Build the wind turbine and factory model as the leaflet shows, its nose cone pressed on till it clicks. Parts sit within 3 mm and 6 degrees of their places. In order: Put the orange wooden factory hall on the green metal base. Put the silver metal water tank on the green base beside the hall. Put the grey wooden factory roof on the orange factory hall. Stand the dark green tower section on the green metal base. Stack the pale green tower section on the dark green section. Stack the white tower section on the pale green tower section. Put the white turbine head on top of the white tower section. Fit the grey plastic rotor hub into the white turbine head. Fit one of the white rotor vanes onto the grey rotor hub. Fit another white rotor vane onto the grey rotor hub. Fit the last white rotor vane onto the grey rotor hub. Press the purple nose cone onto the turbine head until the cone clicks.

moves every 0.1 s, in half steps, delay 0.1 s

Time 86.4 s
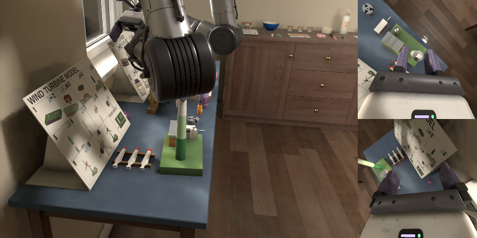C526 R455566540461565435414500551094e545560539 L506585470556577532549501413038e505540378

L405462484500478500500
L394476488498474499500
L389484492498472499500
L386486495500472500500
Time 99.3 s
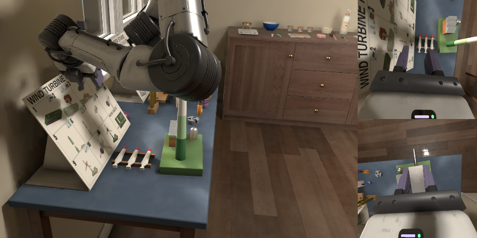C526 R510580471564576499497501400027e476557552 L447576461513577563598500480038e509544387

hold
hold
R500500500500500500514
hold
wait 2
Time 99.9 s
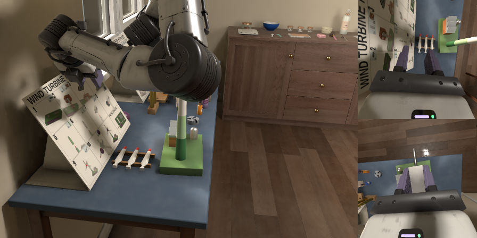C526 R510580471564576499497501400035e476557552 L447576461513577563598500480038e509544387

hold
hold
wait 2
R502476501
R502452504
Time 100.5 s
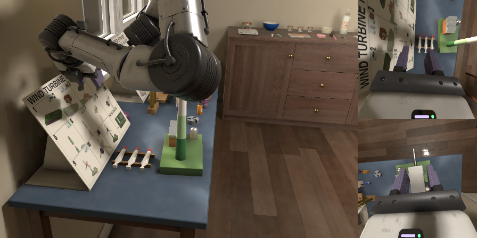C526 R510580471564576499497501400041e476557552 L447576461513577563598500480038e509544387

R501438516500502500500e480492503
R504438535500502500524e462486521
R508458566500504500500e469490554
R515484591e493498587
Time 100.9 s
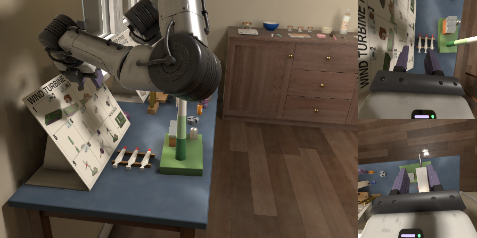C526 R511567476564577497496500400041e471555556 L447576461513577563598500480038e509543387

R519512604501504498500e513502610
R518530606501504498500
R518542603500504500500
R519546602500504500500
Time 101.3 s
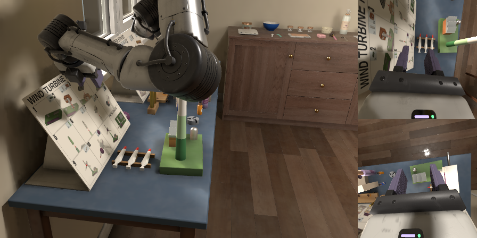C526 R514570497564576496492501400063e475555581 L447576461513577563598500480038e509544387

R517548600500506500500
R516550602501506498500
R516550602
R516550599500504500500
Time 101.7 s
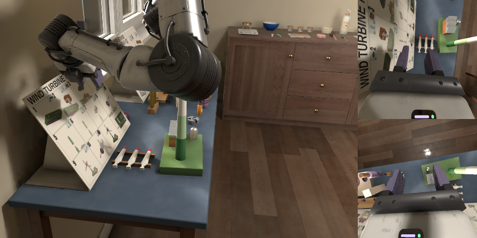C526 R518581518564576493489501401065e483548605 L447576461513577563598500480038e509544387

R517556595500504500500
R515566591500504500500e535448581
R513578580500504500500e530458560
R510586567499506502500e527470540
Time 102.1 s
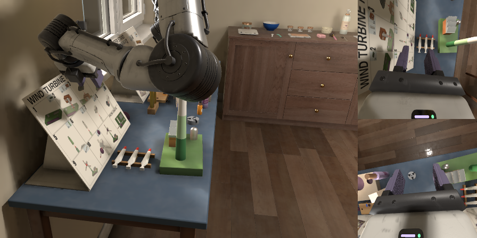C526 R522593537564576491486500401065e491538622 L447576461513577563598500480038e509543387

R509596552500506500500e521490518
R507604538502504501500e514506498
R503608522502504501500e508520479
R503604510499504502500
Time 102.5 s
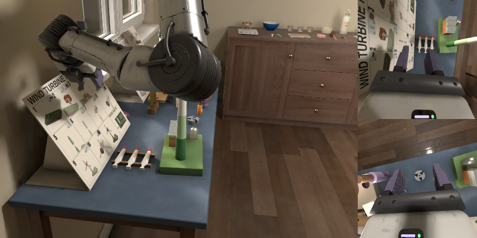C526 R523614547564576489482500402065e494538622 L447576461513577563598500480038e509543387

R499584502499504502500
R498560499
R497532500500502500500
hold
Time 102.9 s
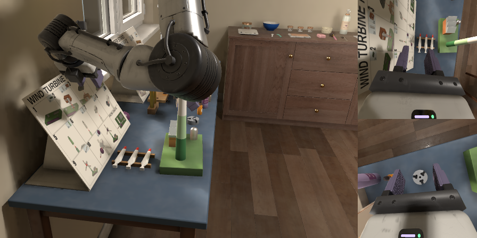C526 R523630548563576487480500402065e495543617 L447576461513577563598500480038e509543387

hold
hold
hold
R502516501
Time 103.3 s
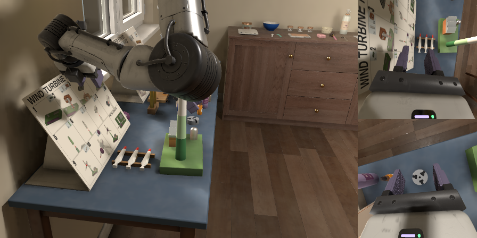C526 R523630548563576487480500402065e495543617 L447576461513577563598500480038e509543387

R502532501502500501500
R501546498
R498552499
R497548500
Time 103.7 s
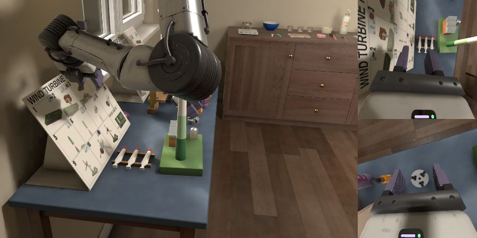C526 R523639548563577487480500402065e496546612 L447576461513577563598500480038e509543387

R500538500
R500520500
R500508500
hold
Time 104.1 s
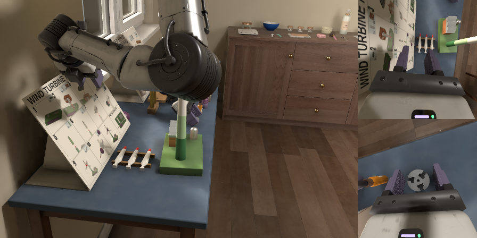C526 R523644548563577487480500402065e496548609 L447576461513577563598500480038e509543387

hold
R500498500500500500471
hold
hold
hold
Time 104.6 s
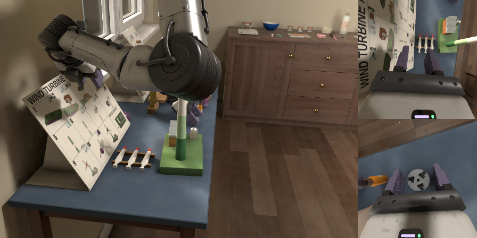C526 R523644548563577487480500402057e496548609 L447576461513577563598500480038e509543387

hold
hold
R500498500500500500490
R501480498499500502490
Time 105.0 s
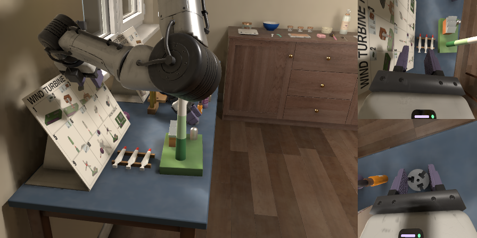C526 R523644548563577487480500402046e496548609 L447576461513577563598500480038e509543387

R502460494499500504500e496484525
R505446484498502516500e504480531
R507444468497504528500
R514446451495506534500
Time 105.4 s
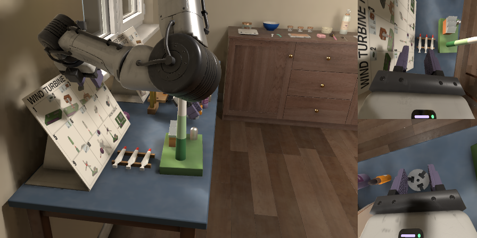C526 R524634545554583485479497402046e498544615 L447576461513577563598500480038e509543387

R516452442494508535500
R514454438494508538500
R513454440494508538500
R513452440494506538500
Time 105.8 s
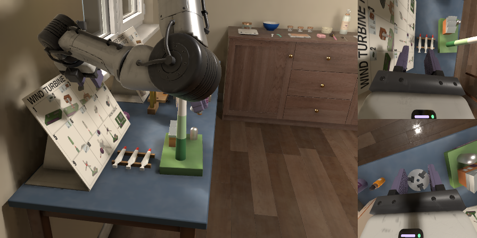C526 R527624532530593480476487404046e509545615 L447576461513577563598500480038e509543387

R513454440494506538500
R514454441494506538500e556514472
R514452441494508538500e554516468
R513450440494506538500
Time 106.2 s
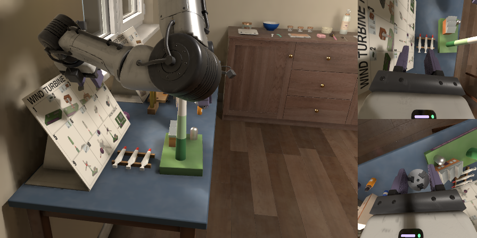C526 R529614520503597475476476406046e520548610 L447576461513577563598500480038e509544387

R513450440494506538500
R513450440494508538500
R513450440494508538500e553512449
R514448441496506539500e548512446
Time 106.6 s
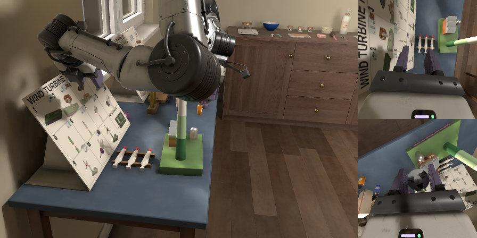C526 R532604508476593472479466408046e532550601 L447576461513577563598500480038e509544387

R514448441496506539500e545510443
R514448441495506536500
R514448441495506536500
R513448442494508538500
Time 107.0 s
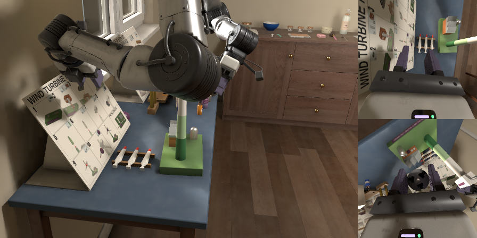C526 R535593495451582470485459410046e542552589 L447576461513577563598500480038e509543387

R516448442494508538500
R513448442495506536500e525506434
R508450446495506534500e515508436
R493462460496504529500
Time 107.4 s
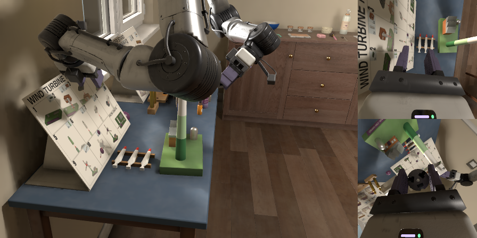C526 R537582484430565471492452413046e548553576 L447576461513577563598500480038e509543387

R481476476497502520500
R477490490499502512500
R481498498
R484500501
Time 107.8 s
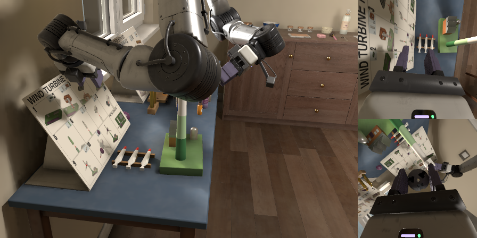C526 R534579480423557471496450413046e547554572 L447576461513577563598500480038e509543387

R484500501
R487500500
R490500500
hold
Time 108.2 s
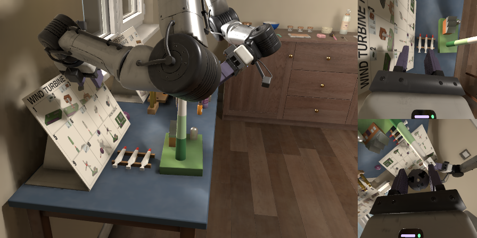C526 R531579480423557471496450413046e546555573 L447576461513577563598500480038e509543387

R496500502
hold
hold
hold
R499504484
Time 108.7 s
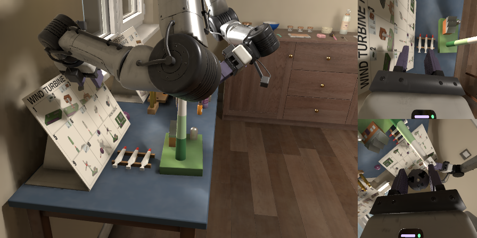C526 R531579481423557471496450413046e545555573 L447576461513577563598500480038e509543387

R497508468
R495510454498500499500
R496510452
R494510458500500497500e493506460
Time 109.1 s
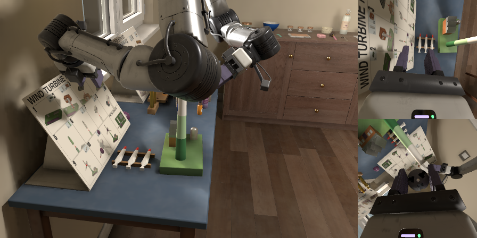C526 R530580474423557471495450414046e546555565 L447576461513577563598500480038e509543387

R492508467
R492506481
R492502494
R494500501
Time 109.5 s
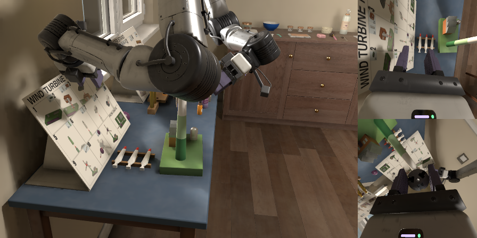C526 R528582468424558471495450413046e545556561 L447576461513577563598500480038e509544387

R493500502
R494500501
R493500500
R493500500
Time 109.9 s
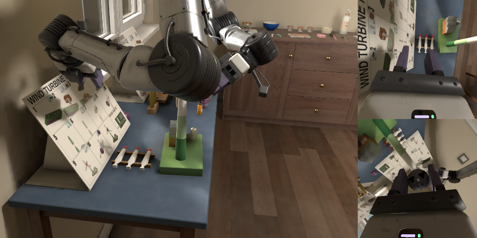C526 R527582468424558471495450413046e544556561 L447576461513577563598500480038e509544387

R493500500
R489500502
R484500501
R487500500
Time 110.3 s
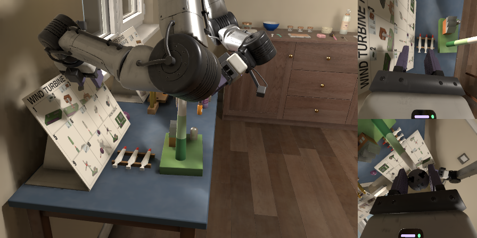C526 R525582468424558471495450413046e543557562 L447576461513577563598500480038e509544387

hold
hold
hold
R492500501
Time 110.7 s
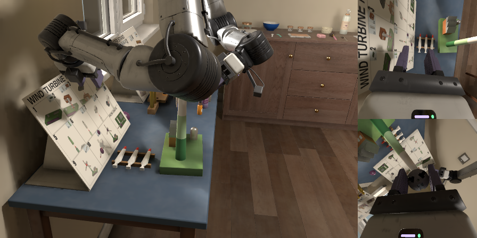C526 R524582468424558471495450413046e543557562 L447576461513577563598500480038e509544387

R483500500
R477500500
R479500502
R479500502
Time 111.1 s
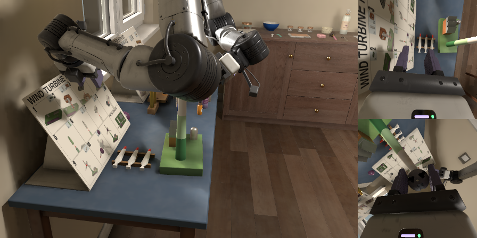C526 R520582468424558471495450413046e541557562 L447576461513577563598500480038e509544387

R480500500
R487500500
hold
hold
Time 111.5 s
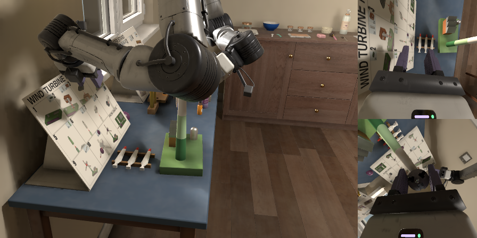C526 R517582469424558471495450413046e540558563 L447576461513577563598500480038e509544387

hold
R501500498500500500515
R503500500
hold
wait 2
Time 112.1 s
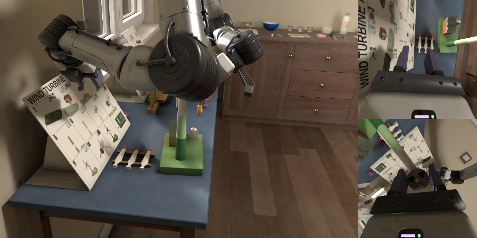C526 R518582469424558471495450413058e540558563 L447576461513577563598500480038e509544387

hold
hold
hold
R521500498
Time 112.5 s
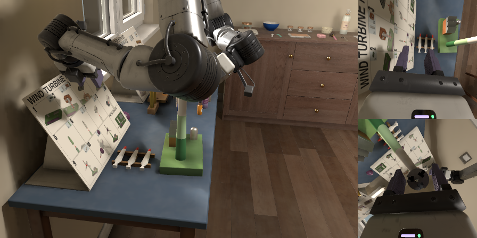C526 R518582469424558471495450413061e540558563 L447576461513577563598500480038e509544387

R544500501497500498500e517494498
R565498513491506488500e528488509
R566498532487512480471e535484526
R554502558484516475500e531482556
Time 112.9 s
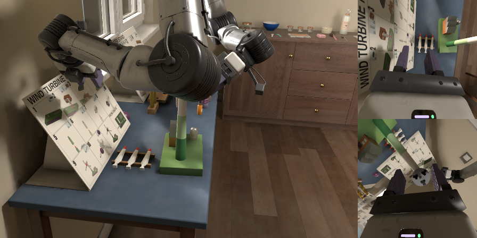C526 R529582471427562471488446417061e545556565 L447576461513577563598500480038e509543387

R533508580480516473500e515484581
R505516591480516473500e495486596
R486524589480518473500e480486597
R469532584480518473500e471486593
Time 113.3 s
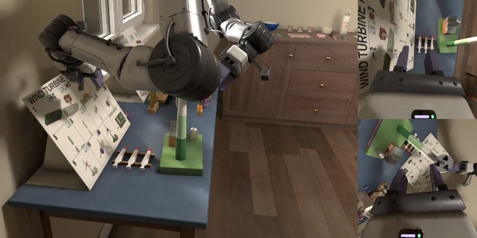C526 R532585489437571469467440428044e545552583 L447576461513577563598500480038e509543387

R460534580479518472500e463484592
R454538575479518472500e457482588
R449538572480516473500e453478583
R447542565482516471500e449476575
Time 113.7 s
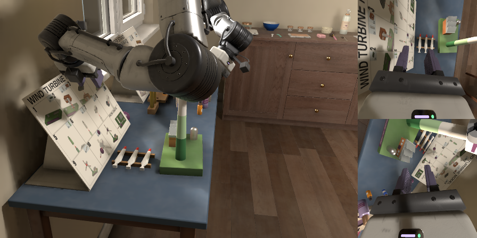C526 R523592505448578465446439442032e537549601 L447576461513577563598500480038e509543387

R443546560482516471500e448478566
R437550548480518473500
R430552533480518473500e473484537
R428554509479516472500e494494511
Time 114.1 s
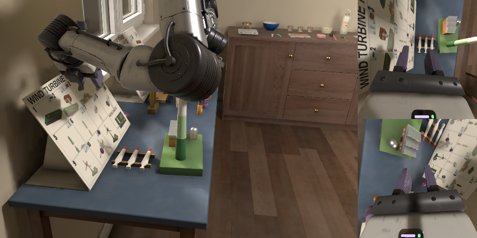C526 R510602515460582460428445459032e528545613 L447576462513577563598500480038e509543387

R431554486479516472500e505510484
R437550461480516473500e505526459
R444544441482518471500e500536440
R451538426480518470500e490540430
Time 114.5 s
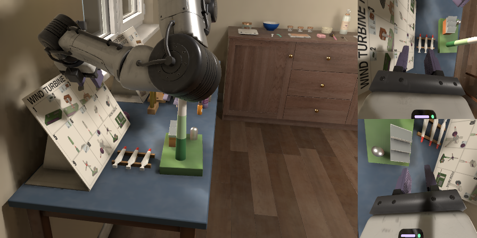C526 R496613508472583452413456476032e528549605 L447576461513577563598500480038e509543387

R455534419479518472500e473542430
R461530416480516473500e465540429
R466528415480516473500e476534422
R469524412479516472500e478530419
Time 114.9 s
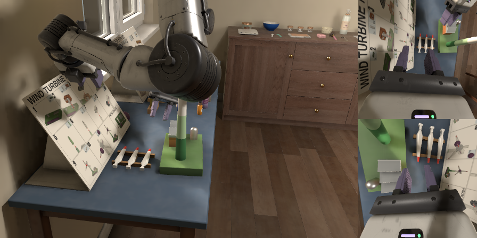C526 R488620491482580443404472492032e523557590 L447576461513577563598500480038e509544387

R473524410480516470500e470526420
R471524411480516473500e462524424
R475524416482516474500e458518429
R486530442486512479500
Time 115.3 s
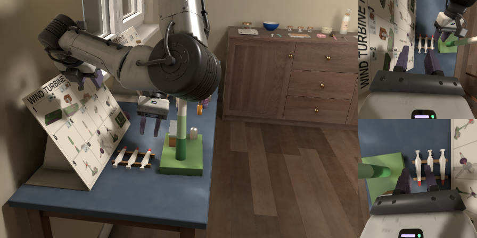C526 R482625472490574433401492506032e516562574 L447576461513577563598500480038e509544387

R491532468489510484500
R497522490
hold
R500500500500500500500
